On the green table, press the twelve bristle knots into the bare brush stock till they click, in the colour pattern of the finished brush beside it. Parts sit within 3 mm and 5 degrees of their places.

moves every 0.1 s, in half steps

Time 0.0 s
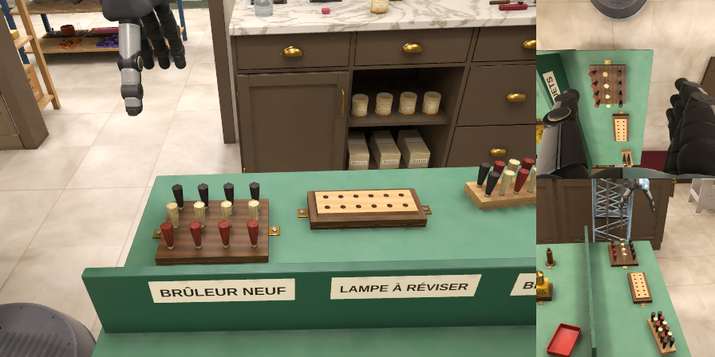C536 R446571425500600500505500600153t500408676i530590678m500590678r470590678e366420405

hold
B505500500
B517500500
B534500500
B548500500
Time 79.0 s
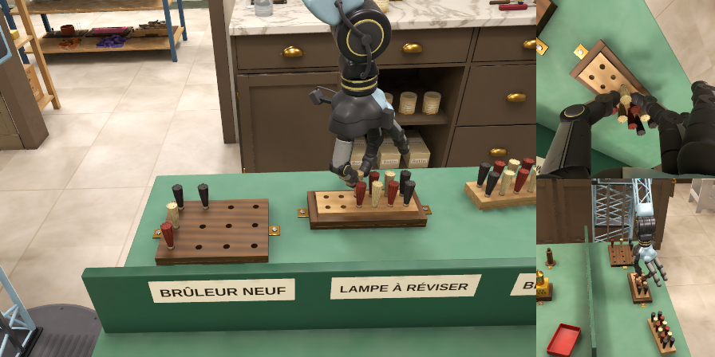C536 R537621422509600504570491571015t500479676i530611667m500518678r470611668e448472412

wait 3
Rt500501499m500498499
Rt500499500m500499500
Rm500501500
Rt500499500m500501500
Rt500499500m500502500
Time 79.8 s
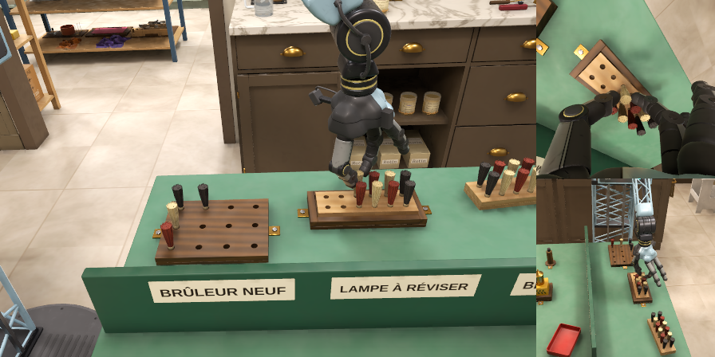C536 R537621422509600504570491571018t500478676i530611667m500519678r470611668e448472412

Rt500498500
Rt500495500i500501499m500505500r500501499
Rt500496500i500507495r500507495
Ri500510493r500510492
Ri500510492r500510492
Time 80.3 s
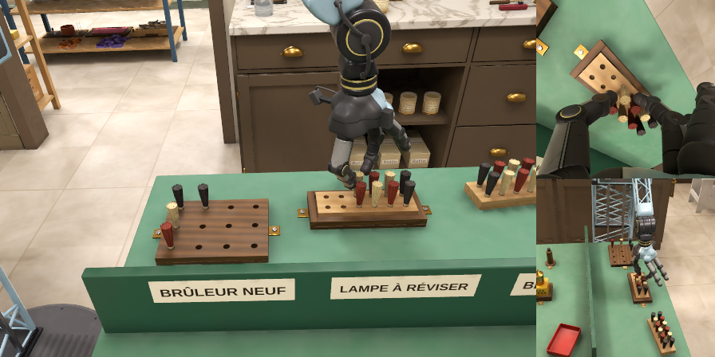C536 R537621422509600504570491571027t500474676i530619662m500524678r470618662e448472412

R500488500i500507494r500507494
R502466501r500505496
R511456509502500501500
R525466521504500505500
R530488524i500501499
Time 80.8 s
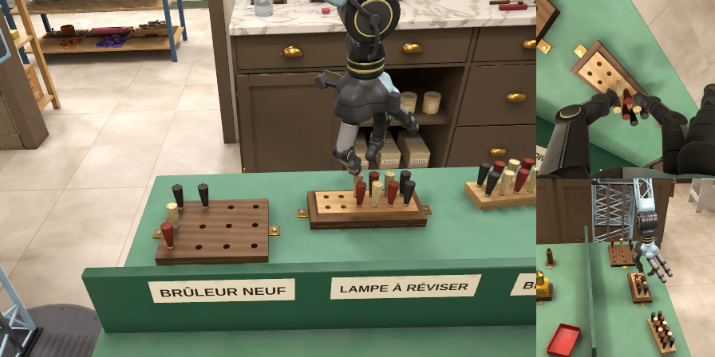C536 R540614425507600506570491571027t500474676i530624658m500524678r470625657e447470412

R522506517502500504500
R507514508
R498518499
R498522496
R494534494
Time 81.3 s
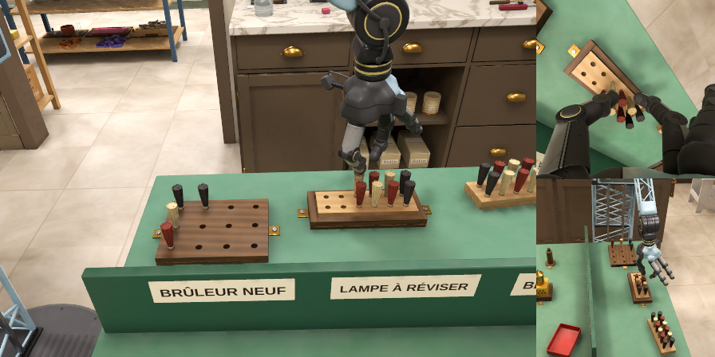C536 R542616426506600506570492571024t500477674i530625657m500524678r470625657e449474412

R494536494
R495534497t500494503
Rt500491504
Rt500489506
Rt500488506
R501528503t500486507
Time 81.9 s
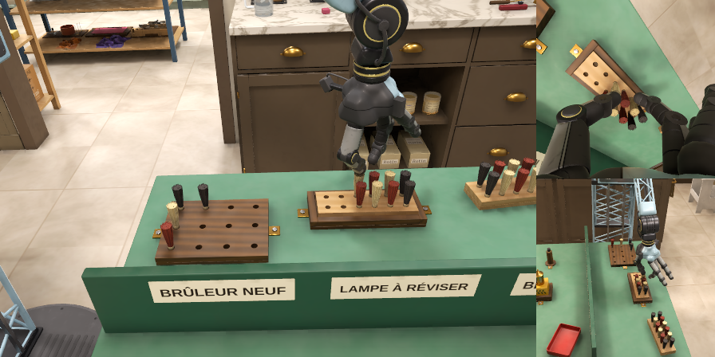C536 R541616425505600505570493571021t500480673i530625657m500524678r470625657e449474412

R504508505t500485507
R503488506t500484507
R479482500502498497500t500486505
R447482488502494497500
R414486481501490498500t500502499e463432484
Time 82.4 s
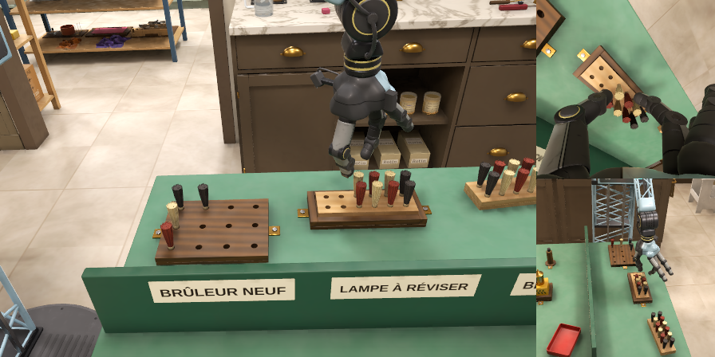C536 R535613425506600506568491573037t500465680i530625657m500524678r470625657e446468411

R395492478500488500500t500507497e458430481
R387496477502488501500t500508497e457432478
R384496473502488501500e457436474
R385496472499488502500t500503499e458442472
R384500473499488502500t500502499e460448473
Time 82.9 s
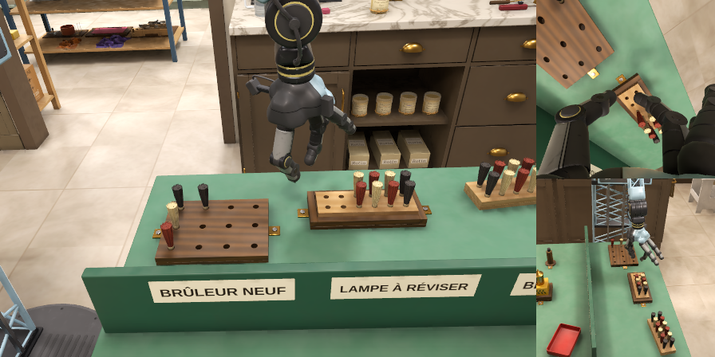C536 R507612418506600507560491580029t500472677i530625657m500524678r470625657e435452406

R385500476501488503500
R384502473501488503500
R386504474499488502500
R385504476499488502500
R385504476499488502500
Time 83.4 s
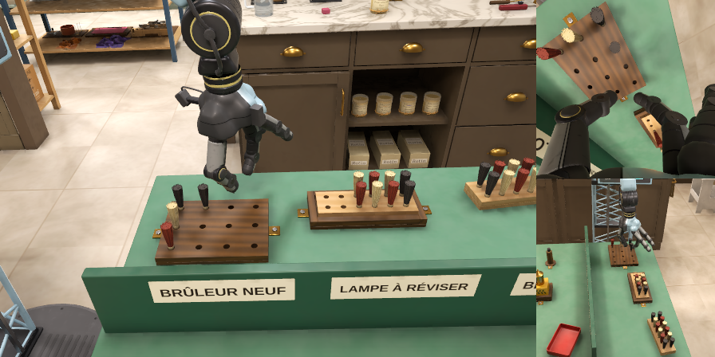C536 R478613412505600507551491585028t500474676i530625657m500524678r470625657e426441399

R386506474501488503500
R386510474501488503500
R392512476501488503500
R410516481499490502500
R435520484500494500500
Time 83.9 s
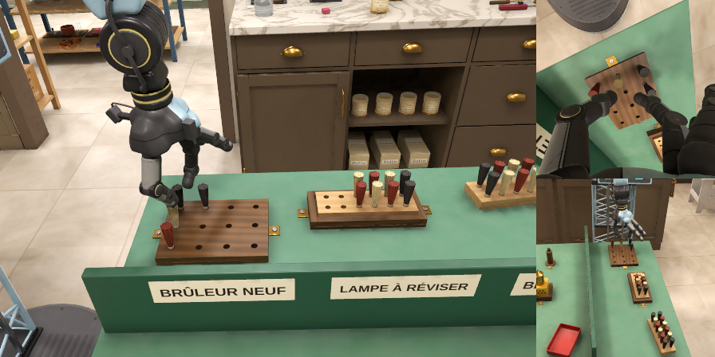C536 R453615406504600508543491590028t500474676i530625657m500524678r470625657e419435392

R465532492500496500500
R486540497
R500538500
R502530501
R500516500
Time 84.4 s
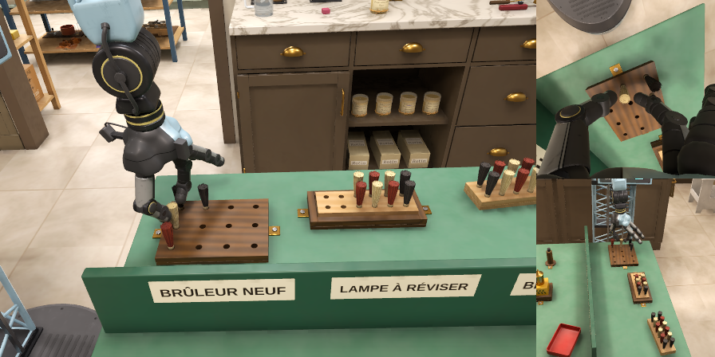C536 R450624405504600508542491590028t500474676i530625657m500524678r470625657e425441391

hold
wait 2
Rt500504500m500496500
Rt500505500m500495500
Rt500505500m500495500
Rt500505500m500495500
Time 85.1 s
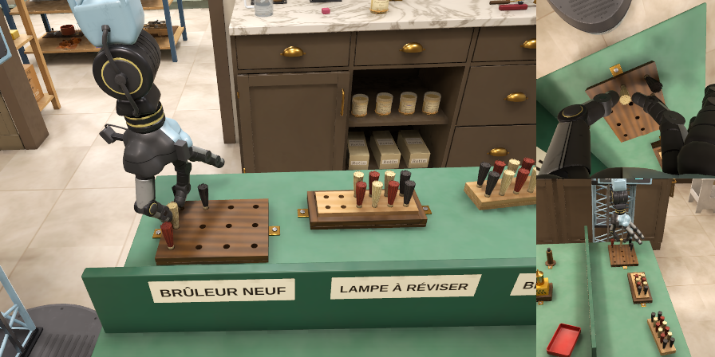C536 R450624405504600508542491590020t500477676i530625657m500520678r470625657e426442391

Rt500503499i500498502m500495498r500498502
Rt500503499i500493506m500495498r500494505
R500490500t500503499i500493506m500495498r500493506
R500472500i500492506m500496499r500494505
R515460502500498500500i500494505r500494505
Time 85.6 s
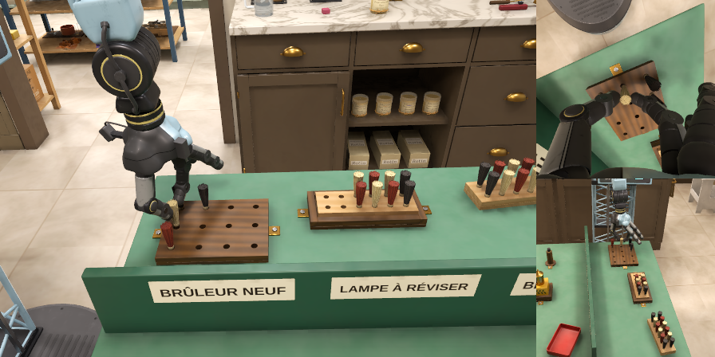C536 R450622405504600508542491590015t500479676i530618663m500518678r470618662e424440391

R539458504500494500500i500494504
R572466506499490502500t500503499i500495503r500497502
R595470508499488502500
R607476510502488501500e513514501
R611480510501486498500r500498501e519520499
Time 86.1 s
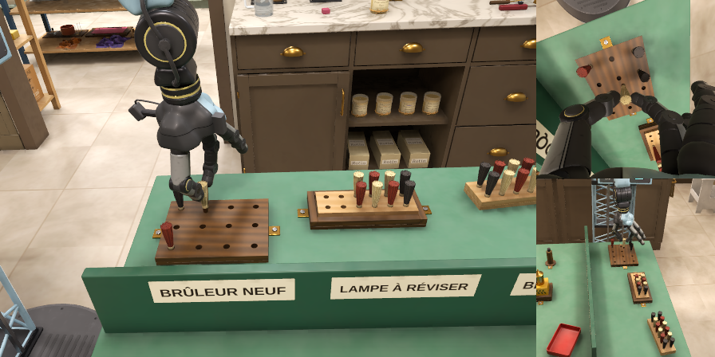C536 R467613407503600508534492594015t500479676i530611667m500518678r470614666e422438391

R613484511500486500500
R613484511500486500500r500497502
R613486511500486500500
R614488509501486498500
R614490509501486498500
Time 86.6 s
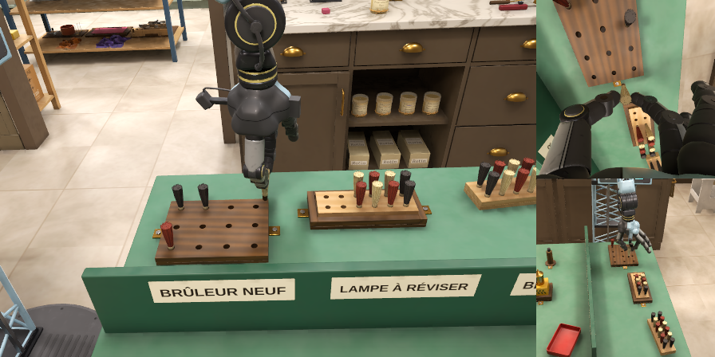C536 R496609410501600508522492597015t500479676i530611667m500518678r470611668e429446390

R613492511501488498500
R613494511499486497500
R615496512499486497500
R602498510501488498500
R580502509501490498500
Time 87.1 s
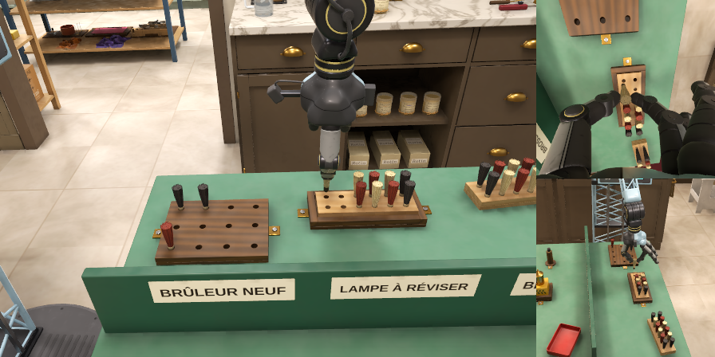C536 R524608413500600509511491599015t500479676i530611667m500518678r470610668e440460390

R550508505
R521514503
R504516500
R499512497
R498506499
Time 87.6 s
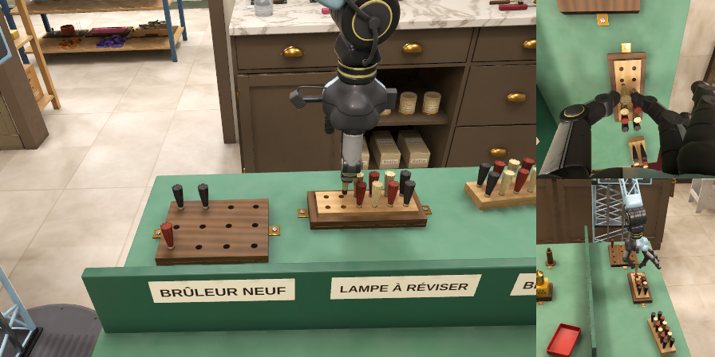C536 R530611414501600509509491599015t500479676i530611667m500518678r470610668e444466391

hold
R500500500
hold
hold
R500520500
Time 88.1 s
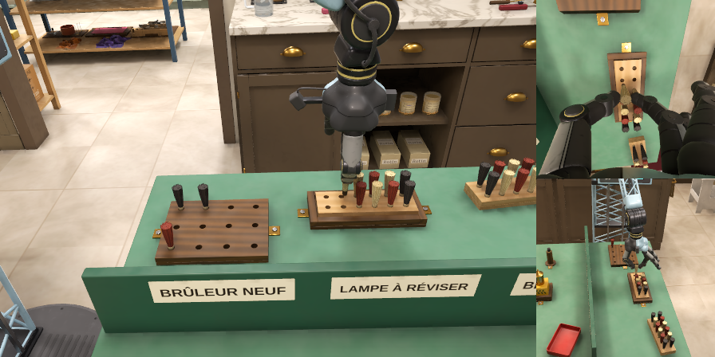C536 R530611414501600509509491599015t500479676i530611667m500518678r470610668e444466391

R501540498
R501546498
R501534498
R500520500
R497516501
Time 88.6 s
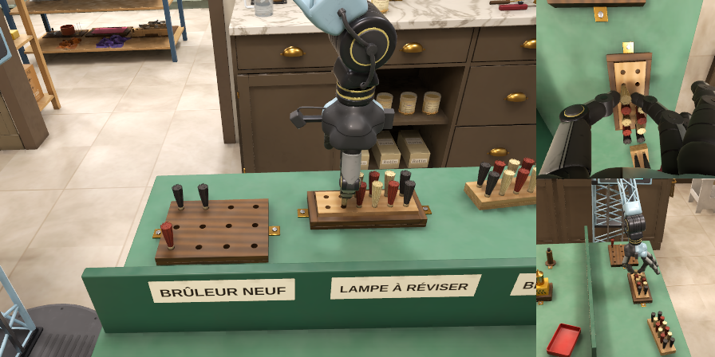C536 R530619413501600509509491599015t500479676i530611667m500518678r470610668e447472390

R499512502
R500504500
hold
hold
hold
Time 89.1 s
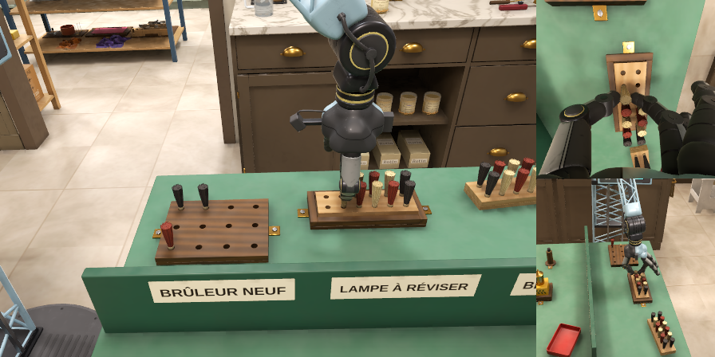C536 R530621413501600509509491599015t500479676i530611667m500518678r470610668e447472390

Rt500502500m500498500
R500500500t500499500m500499500
R500502500m500501500
Rt500499500
Rt500499500m500501500
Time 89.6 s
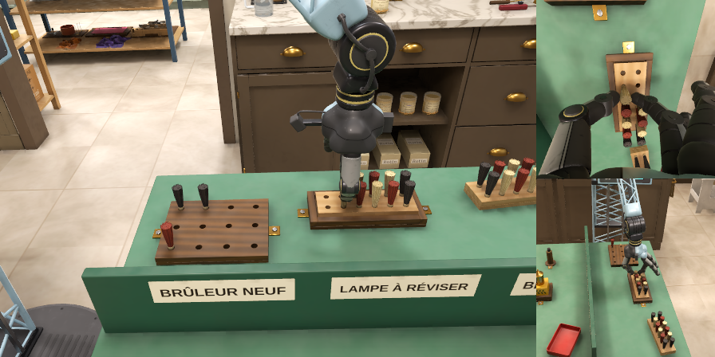C536 R530621414501600509509491599018t500478676i530611667m500519678r470610668e447473390

Rt500498500m500502500
Rt500496500m500504500
Ri500505497m500504500r500505497
Rt500497500i500509494r500509493
Ri500510492m500502500r500510492
